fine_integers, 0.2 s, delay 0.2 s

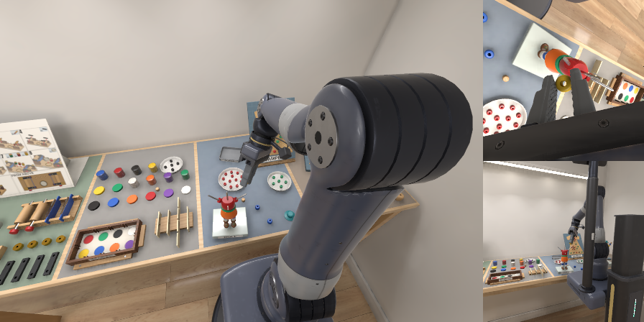R 344 52 237, -33 38 -86, -60 62 51, 19. Base. Camera 17 137 700, 66 -14 -74, -21 -98 0
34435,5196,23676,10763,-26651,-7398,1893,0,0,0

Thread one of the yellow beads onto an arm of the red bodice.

33039,4862,23581,10615,-26504,-7580,1005,0,7,1
